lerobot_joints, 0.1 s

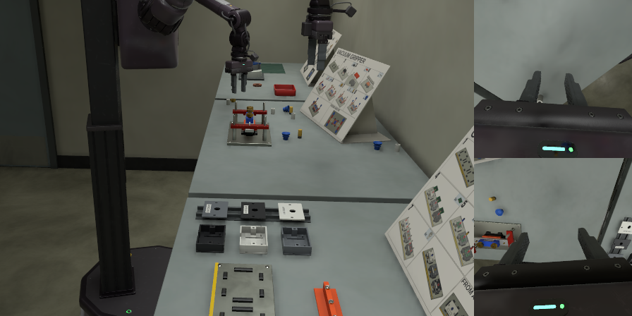R joints 146 45 -145 94 -79 35 129, 494 -349 1155, 0 0 -100, -10 -100 0, 79. L joints 110 57 -127 113 -67 2 -102, 426 270 941, 0 -1 -100, -91 -41 0, 38. Torso joints 785. Base. Camera -57 -1633 1390, 23 91 -36, 97 -24 2
{"right_j1.pos": 146.5, "right_j2.pos": 45.1, "right_j3.pos": -144.9, "right_j4.pos": 94.1, "right_j5.pos": -78.9, "right_j6.pos": 35.3, "right_j7.pos": 129.5, "right_grip.pos": 72, "left_j1.pos": 110.4, "left_j2.pos": 56.6, "left_j3.pos": -127.4, "left_j4.pos": 113.3, "left_j5.pos": -66.7, "left_j6.pos": 2.3, "left_j7.pos": -102.2, "left_grip.pos": 34, "t1.pos": 784.6, "forward.pos": 0.0, "left.pos": 0.0, "turn_left.pos": 0.0}

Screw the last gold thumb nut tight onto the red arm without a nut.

{"right_j1.pos": 146.4, "right_j2.pos": 45.0, "right_j3.pos": -144.9, "right_j4.pos": 94.0, "right_j5.pos": -78.9, "right_j6.pos": 35.2, "right_j7.pos": 129.5, "right_grip.pos": 72, "left_j1.pos": 110.6, "left_j2.pos": 63.7, "left_j3.pos": -128.0, "left_j4.pos": 109.5, "left_j5.pos": -68.3, "left_j6.pos": 2.0, "left_j7.pos": -97.6, "left_grip.pos": 34, "t1.pos": 784.6, "forward.pos": -0.1, "left.pos": 0.0, "turn_left.pos": 0.0}
